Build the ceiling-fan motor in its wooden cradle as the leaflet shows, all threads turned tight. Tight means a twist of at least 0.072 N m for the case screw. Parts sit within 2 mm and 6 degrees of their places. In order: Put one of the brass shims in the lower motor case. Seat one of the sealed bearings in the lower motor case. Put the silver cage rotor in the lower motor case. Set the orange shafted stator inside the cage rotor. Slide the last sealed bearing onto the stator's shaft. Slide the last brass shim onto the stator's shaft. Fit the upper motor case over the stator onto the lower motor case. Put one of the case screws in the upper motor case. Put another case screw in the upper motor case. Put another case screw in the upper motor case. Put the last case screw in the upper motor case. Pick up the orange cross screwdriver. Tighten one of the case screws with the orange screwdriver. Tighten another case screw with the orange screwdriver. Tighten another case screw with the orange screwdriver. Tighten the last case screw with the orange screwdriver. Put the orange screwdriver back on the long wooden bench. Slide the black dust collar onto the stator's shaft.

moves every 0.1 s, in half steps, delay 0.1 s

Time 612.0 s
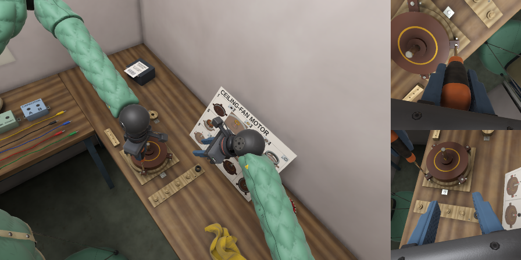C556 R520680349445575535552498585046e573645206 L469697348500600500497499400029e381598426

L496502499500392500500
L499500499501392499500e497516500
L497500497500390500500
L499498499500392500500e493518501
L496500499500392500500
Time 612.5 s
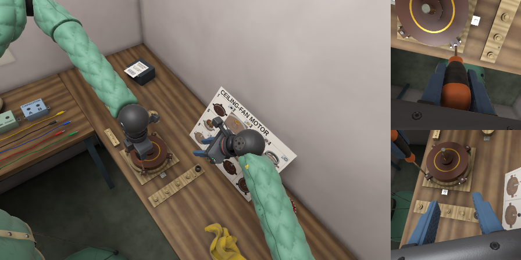C556 R520680349445575535552499585046e573645206 L468697348500600500577500437029e378603426

L497500497500390500500e497516500
L500500497500408500500
L500500497500452500500
hold
L499500499500498500500
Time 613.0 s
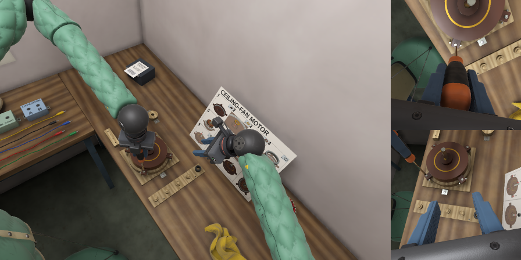C556 R520680349445575535552499585046e573645206 L468697348500600500600500495029e377606427

hold
hold
hold
L497510497
L497518497500508500500
L499512499500546500500e514494497
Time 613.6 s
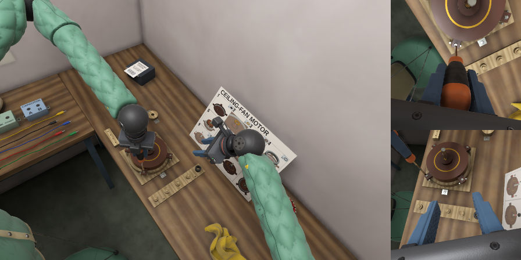C556 R520680349445575535552498585046e573645206 L468699348500600500600500495029e377607427

L500504497500588500500e517482500
L500504497500610500500
L500504497500612500500e517482497
L500504497500614500500
L499504496500614500500e516480499
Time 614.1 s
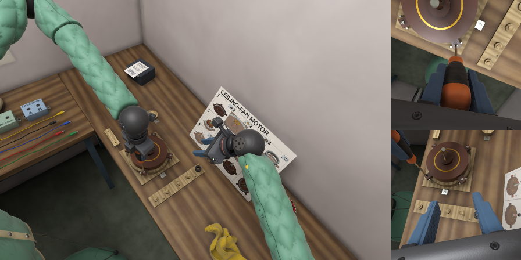C556 R520680349445575535552498585046e573646206 L468699348500600500561500421029e380602426

L499504496500612500500
L499504496500610500500e517482497
L499504496500612500500
L497504497500614500500e514478497
L497504497500612500500
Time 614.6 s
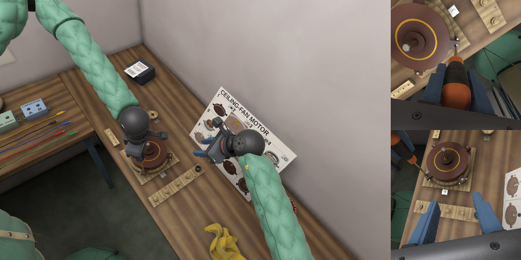C556 R520680349445575535552499585046e573645206 L469699348500600500462500408029e383596426

L497504497500614500500e514478497
L497504497500610500500e520474494
L497504497500610500500
L497504497500614500500e517480494
L497504497500612500500
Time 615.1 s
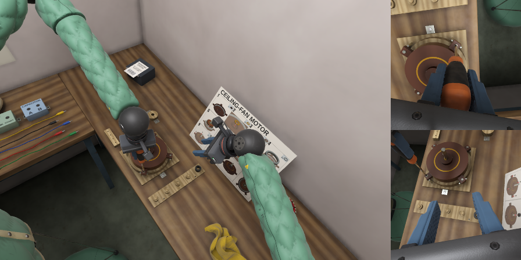C556 R520680349445575535552498585046e573645206 L468699348500600500401500488029e387589425

L497504497500610500500e517478494
L497504497500612500500
L497504497500612500500e517476494
L497504497500614500500
L497504497500612500500e518476493
